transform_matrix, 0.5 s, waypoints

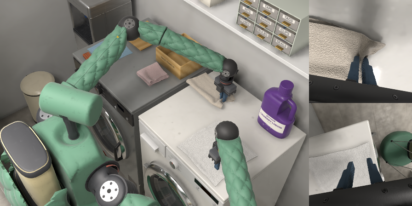R 495 -378 966, 0 0 -100, -100 5 0, 30. L 841 -65 869, 0 0 -100, -6 -100 0, 8. Base. Camera -224 -897 2265, 41 54 -73, 78 -62 -2
right matrix: -0.048 -0.999 0.004 0.495 -0.999 0.048 0.001 -0.378 -0.001 -0.004 -1.000 0.966; gripper: 0.030
left matrix: 0.998 -0.058 0.002 0.841 -0.058 -0.998 -0.002 -0.065 0.002 0.002 -1.000 0.869; gripper: 0.008
base: 0.000 0.000 0.000

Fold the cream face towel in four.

right matrix: -0.048 -0.999 0.005 0.495 -0.999 0.048 0.001 -0.377 -0.001 -0.005 -1.000 0.967
left matrix: 0.998 -0.058 0.000 0.842 -0.058 -0.998 0.001 -0.040 0.000 -0.001 -1.000 0.913; gripper: 0.006
